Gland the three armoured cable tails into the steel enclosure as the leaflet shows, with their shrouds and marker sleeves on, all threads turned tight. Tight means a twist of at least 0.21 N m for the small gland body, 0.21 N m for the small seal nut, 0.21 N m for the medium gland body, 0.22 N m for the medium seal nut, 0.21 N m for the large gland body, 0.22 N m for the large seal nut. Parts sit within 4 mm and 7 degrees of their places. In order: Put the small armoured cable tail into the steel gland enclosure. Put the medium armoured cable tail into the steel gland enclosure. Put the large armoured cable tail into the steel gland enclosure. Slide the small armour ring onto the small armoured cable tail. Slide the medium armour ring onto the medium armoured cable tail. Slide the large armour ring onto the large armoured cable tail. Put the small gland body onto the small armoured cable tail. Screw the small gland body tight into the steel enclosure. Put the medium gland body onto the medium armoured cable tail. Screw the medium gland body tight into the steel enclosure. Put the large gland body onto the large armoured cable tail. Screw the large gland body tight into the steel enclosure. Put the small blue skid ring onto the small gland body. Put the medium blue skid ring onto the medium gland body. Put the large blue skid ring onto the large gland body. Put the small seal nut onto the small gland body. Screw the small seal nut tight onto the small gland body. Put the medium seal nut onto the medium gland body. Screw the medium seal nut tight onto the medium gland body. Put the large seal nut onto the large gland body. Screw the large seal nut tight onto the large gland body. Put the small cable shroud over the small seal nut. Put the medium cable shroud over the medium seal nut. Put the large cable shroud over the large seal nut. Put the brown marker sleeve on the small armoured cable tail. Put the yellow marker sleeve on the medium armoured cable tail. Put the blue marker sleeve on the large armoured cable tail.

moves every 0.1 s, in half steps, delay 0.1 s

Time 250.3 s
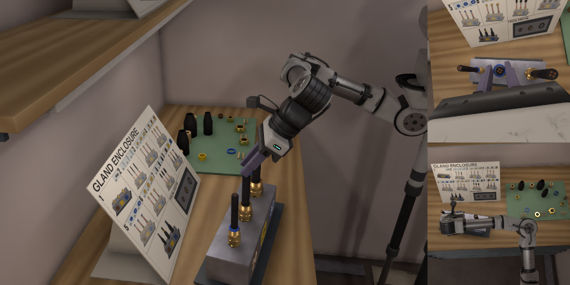C530 R516623430443582504508500600026e562592515

R500564500e489536506
R500570500
R500564500
R500556500
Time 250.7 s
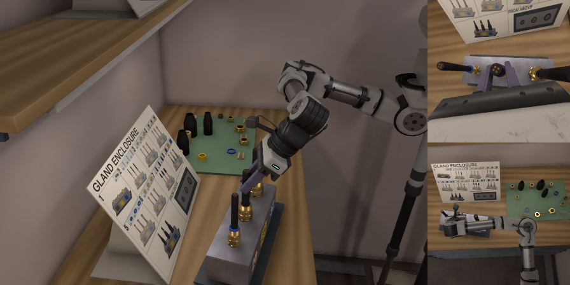C530 R516636430443582504508500600026e560599516

R500540500
R500524500
R500510500
hold
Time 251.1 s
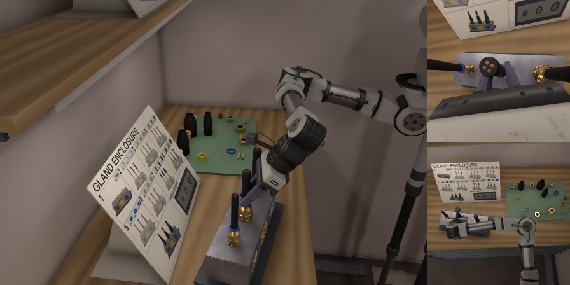C530 R516645430443582504508500600026e559603516

hold
R500502500500500500513
hold
hold
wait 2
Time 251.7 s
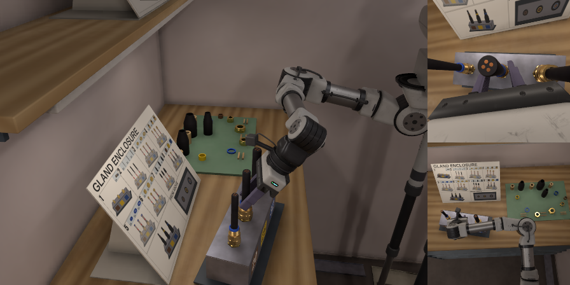C530 R516646430443582504508500600039e559603516

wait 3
R523490502
R548480505
R567476524
R578478547500502500506
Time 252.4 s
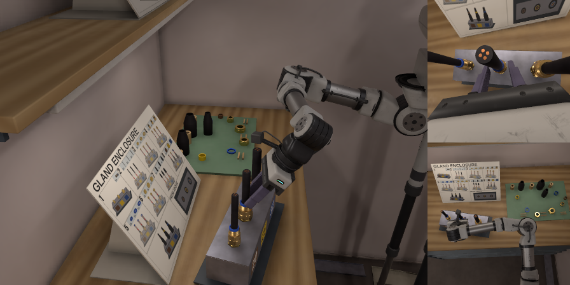C530 R521644430443582504508500600039e560601517

R575484565
R567490575500502498500
R550498586502504498500e533486581
R536506595502506498500e547474589
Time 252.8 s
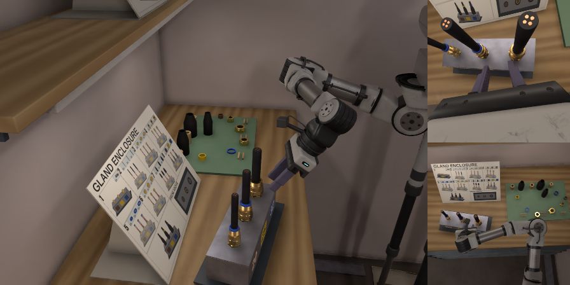C530 R536640443442581504508501600039e564599530

R516514601500506500500e552490594
R500520602500506500500e552512594
R484528599500506498500
R475530596502506498500
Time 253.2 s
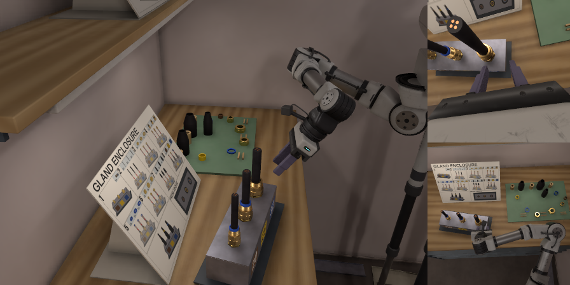C530 R541643464442581507512501599045e574597550

R471532595502506500500
R468532593500506500500
R466532594500508500500
R466532594500508500500
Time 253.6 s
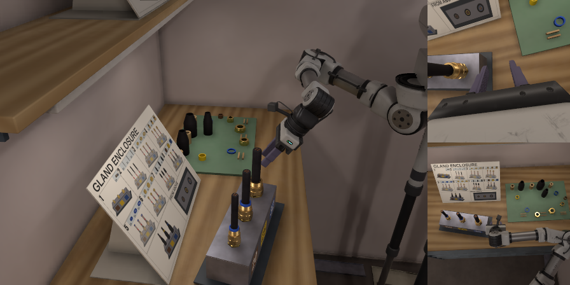C530 R534649484443582509517500599045e586604567

R468530591500506500500
R468530591500506500500
R468532593500506500500
R468532593500506500500
